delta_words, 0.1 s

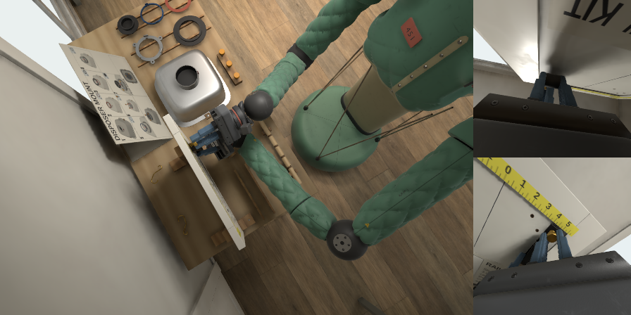R -123 875 186, -86 0 -51, -30 -81 51, 19. L -128 960 182, -61 -71 -36, 51 0 -86, 25. Base. Camera 1261, -1 99 16, 100 1 0

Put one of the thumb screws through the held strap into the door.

R left 1 near 2 tipaway 0 open 15 L right 0 tipaway 0 close 25 B500500500
